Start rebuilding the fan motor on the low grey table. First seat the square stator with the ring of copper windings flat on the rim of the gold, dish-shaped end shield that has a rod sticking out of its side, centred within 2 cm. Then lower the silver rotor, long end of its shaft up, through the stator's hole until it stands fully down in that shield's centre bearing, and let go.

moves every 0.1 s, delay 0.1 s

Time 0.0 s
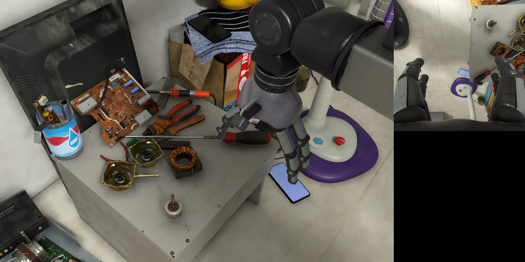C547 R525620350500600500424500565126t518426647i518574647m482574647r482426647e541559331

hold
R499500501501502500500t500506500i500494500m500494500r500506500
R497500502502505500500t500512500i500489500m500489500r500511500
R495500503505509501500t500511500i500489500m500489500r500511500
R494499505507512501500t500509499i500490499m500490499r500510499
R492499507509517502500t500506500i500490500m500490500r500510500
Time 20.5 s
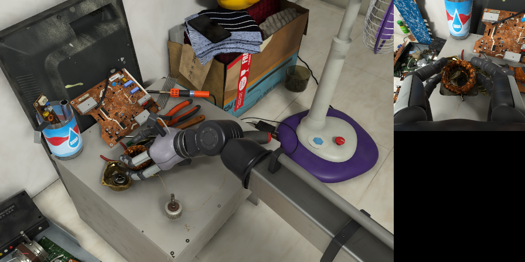C547 R460666384423557528534500594042t518471646i518529646m482540648r482458648e524631348

R481499496500483500500
R484499496500486500500
R488499497500490500500
R492500498500493500500
hold
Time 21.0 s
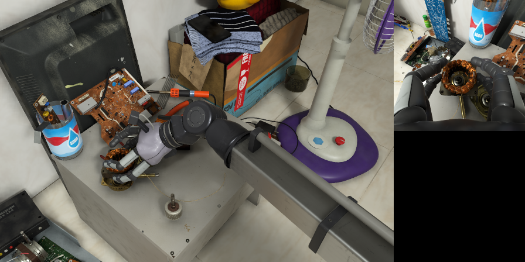C547 R451666382418557506507500600042t518471646i518529646m482540648r482458648e517631359

R499500500
hold
hold
R500499500500499500500
hold
hold
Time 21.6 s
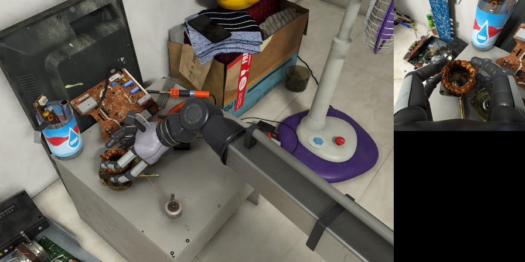C547 R449666381418557503503500600042t518471646i518529646m482540648r482458648e516631360

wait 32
R500500499
hold
hold
hold
hold
hold
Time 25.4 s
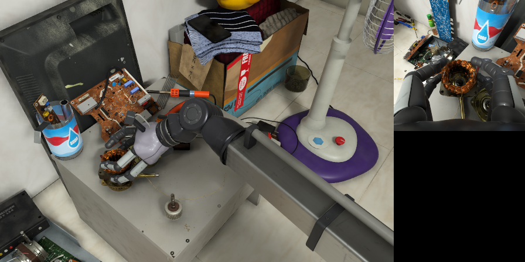C547 R449666381418557502503500600042t518471646i518529646m482540648r482458648e516631360

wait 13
R500501499
R500502499
R500503500
R501503500
R501504500
R500504500
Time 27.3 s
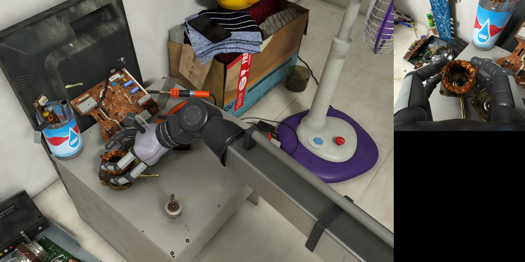C547 R449667381418557502503500600042t518471646i518529646m482540648r482458648e516632360

R500505500
R500505500
R501505500
R501504500
R501504500
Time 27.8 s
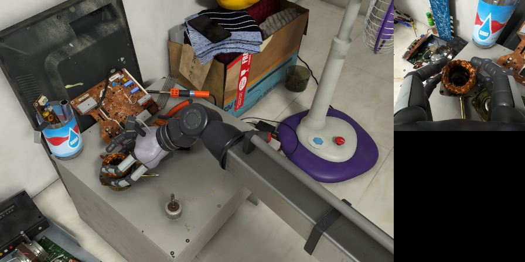C547 R449670381418557502503500600042t518471646i518529646m482540648r482458648e516635360

R500504500
R500504500
R500502500
hold
R500501500
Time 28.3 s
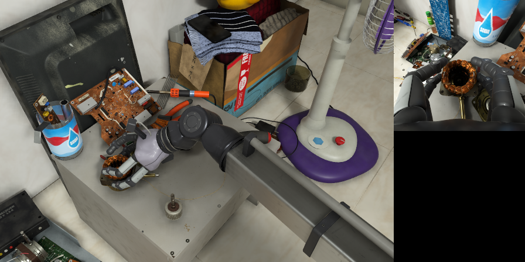C547 R449672381418557502503500600042t518471646i518529646m482540648r482458648e516636360

hold
hold
R501500500
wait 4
R500501500
R500502500
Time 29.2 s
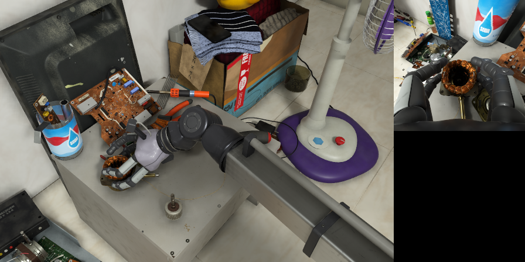C547 R449672381418557502503500600042t518471646i518529646m482540648r482458648e516637360

hold
R500502500
hold
R500500500
hold
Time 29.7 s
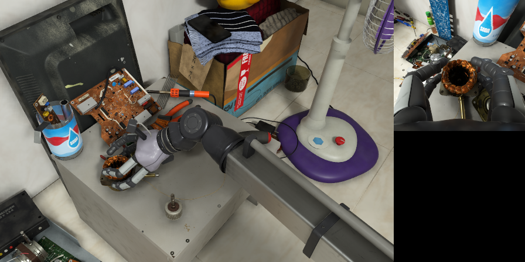C547 R449672381418557502503500600042t518471646i518529646m482540648r482458648e516638360

hold
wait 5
Rt500496500i500502500m500457486r500545486
Rt500476500i500517501m500513500r500488500
Ri500518501m500518499r500482498
Ri500517500m500518499r500482498
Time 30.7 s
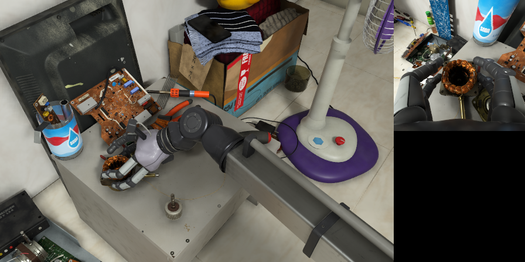C547 R449672381418557502503500600065t518457647i518538647m482543648r482455648e516637360

Ri500511499m500513498
Rm500501499r500501500
Rm500496499r500505500
Rm500495500r500506500
hold
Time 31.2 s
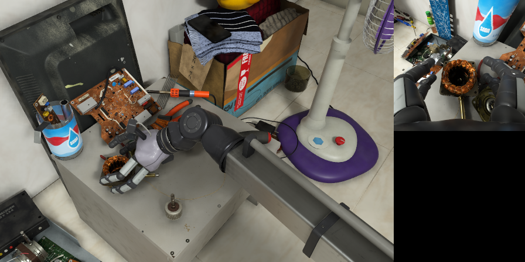C547 R449672381418557502503500600088t518448646i518552647m482556646r482444647e516637360

Rm500498500
hold
Rm500499500
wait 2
R500496500e500496500
R500490500e500490500
R500482500e500483500
R500477500e501479500
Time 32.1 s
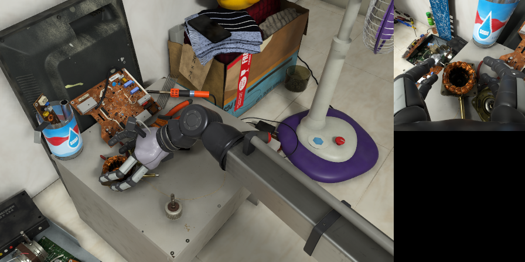C547 R449670381418557502503500600089t518447646i518552647m482553646r482447646e516635360

R500471500e502477500
R500470500e503477500
R500472500e501477500
R500474500e500477500
R500475500e500477500
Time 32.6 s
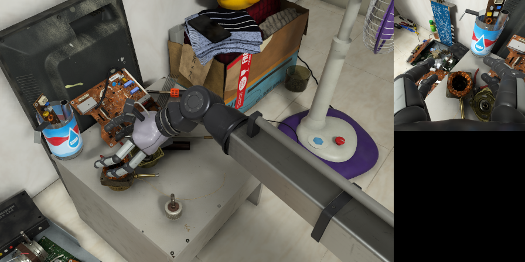C547 R449658381417556502503500600089t518447646i518552647m482553646r482447646e516623360

R500475500e500477500
R500475500e500477500
R500474500e501477500
R500475500e500477500
R500480500e498477500
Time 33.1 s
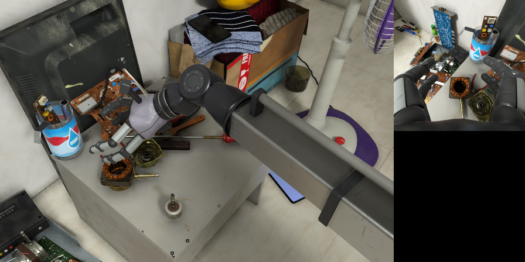C547 R449645381417556502503500600089t518447646i518552647m482553646r482447646e516611360

R500488500e498485500
hold
hold
hold
hold
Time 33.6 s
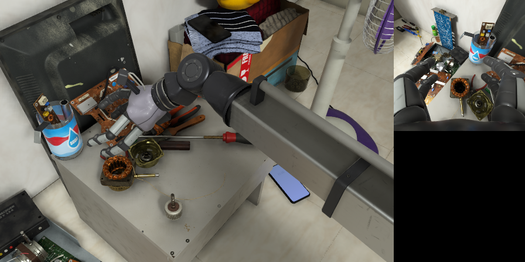C547 R449640381418557503503500600089t518447646i518552647m482553646r482447646e516605360

R504501497500502499500t500502500i500498500m500497500r500503500
R510503492500505498500t500508500i500492500m500492500r500508500
R516506487500508496500t500512500i500488500m500488500r500512500
R521508483499510495500i500488500m500488500r500512500
R527510479499513494500t500506500i500488500m500488500r500512500
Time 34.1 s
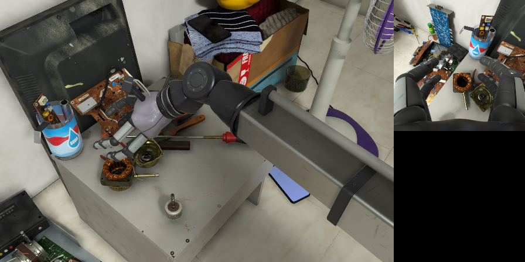C547 R454642377421560509511500599070t518457646i518543647m482544646r482456646e518605355

R532511476499515493500t500504500i500494500m500494500r500510500
R534512473498516492500t500504500i500495500m500495500r500505500
R533512473498516492500t500504500i500496500m500496500r500504500
R532511474497516493500t500505500
R532511474497516493500t500505500
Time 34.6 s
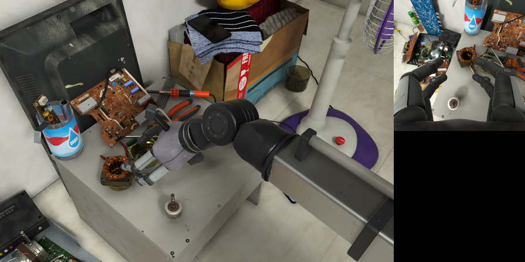C547 R471648365434570527537500593054t518464646i518533647m482534646r482467646e528605333

R532511474496516493500i500494499m500495499r500505499
R532511474496516493500t500508498i500486497m500486497r500514497
R528509477496514494500t500501500i500501500m500500501r500499500
R522508481497512495500i500505501m500504501
R517506487497509496500
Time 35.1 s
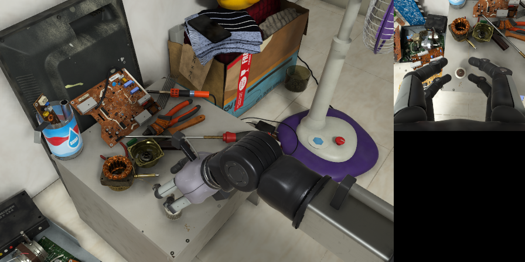C547 R486652353449578537559501581037t518471645i518525645m482525645r482476645e535605314

R512504491498506497500
R507502495499503498500
hold
R500500499
hold
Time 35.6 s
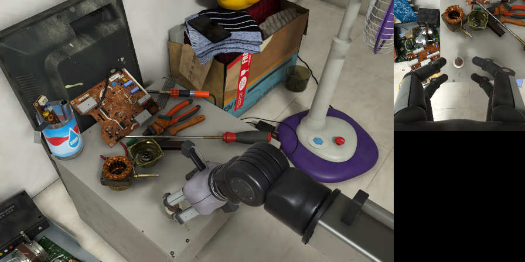C547 R491654349456581539567500574047t518469646i518532647m482531646r482468646e537605308

hold
hold
R499503501498500498500t500505500i500494500m500495500r500505500
R497506502496500496500t500511500i500489500m500489500r500511500
R495509504495500494500t500511500i500489500m500489500r500511500
R495511504493500492500t500504499i500493499m500494499r500506499
